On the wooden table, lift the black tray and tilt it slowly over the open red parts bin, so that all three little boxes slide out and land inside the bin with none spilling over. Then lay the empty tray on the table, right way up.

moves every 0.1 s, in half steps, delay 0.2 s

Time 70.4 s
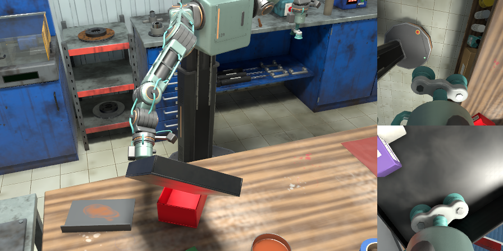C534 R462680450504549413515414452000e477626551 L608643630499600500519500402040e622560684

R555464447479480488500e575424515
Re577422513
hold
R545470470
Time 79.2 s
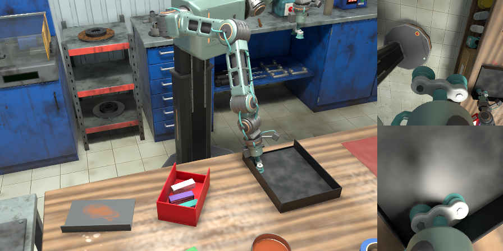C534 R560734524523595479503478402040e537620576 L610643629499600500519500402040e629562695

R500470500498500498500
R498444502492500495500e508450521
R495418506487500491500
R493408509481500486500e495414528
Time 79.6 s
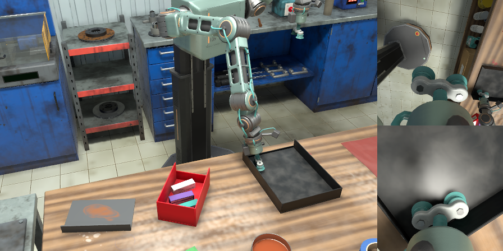C534 R560727524525594477503476403040e538614578 L610643629499600500519500402040e629562695

R491408513476500482500e482410522
R486412517472500479500e478416522
R482414520472500479500e470420519
R482420524472502479500e470428519
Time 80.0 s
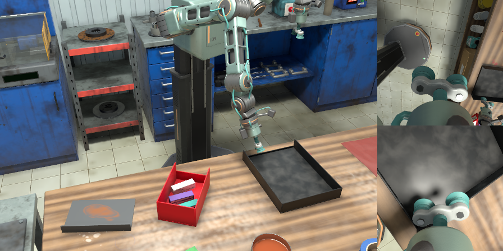C534 R558708527536585462499460409040e535596584 L610643629499600500519500402040e629562695

R481424528472502479500e478440524
R482438526477500484500e486456523
R484456519483500488500e490472517
R491478509491500493500e495488508
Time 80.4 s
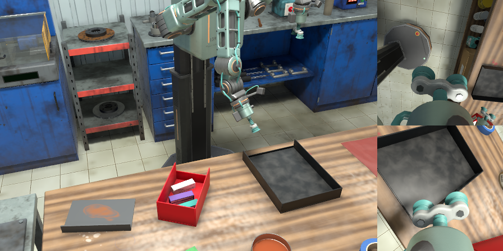C534 R554691533547569446491442419040e530583588 L610643629499600500519500402040e629562695

hold
hold
hold
hold
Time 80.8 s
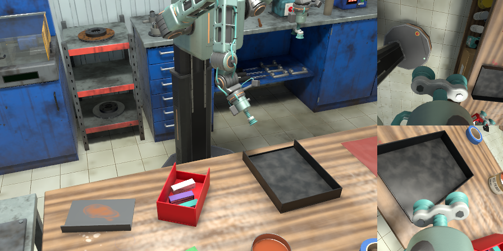C534 R553690534549567444490440420040e530581589 L610643629499600500519500402040e629562695

hold
hold
R500500500
hold
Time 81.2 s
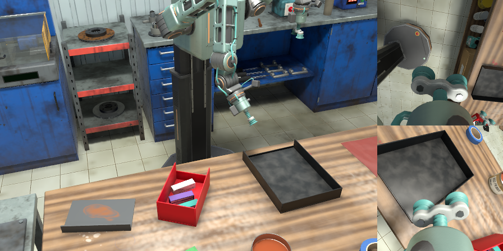C534 R553690534549567444490440420040e530581589 L610643629499600500519500402040e629562695

hold
hold
hold
hold
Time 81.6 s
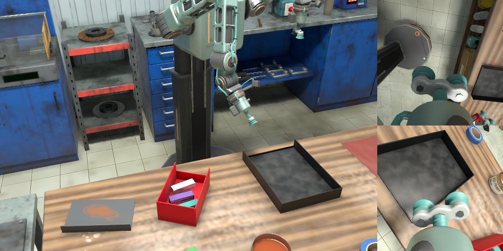C534 R553690534549567444490440420040e530581589 L610643629499600500519500402040e629562695

hold
hold
hold
hold
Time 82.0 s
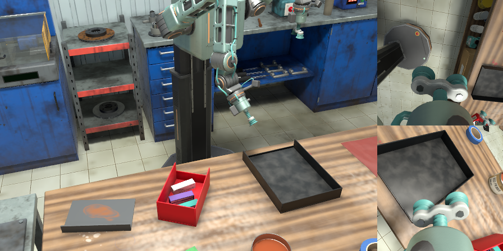C534 R553690534549567444490440420040e530581589 L610643629499600500519500402040e629562695

done
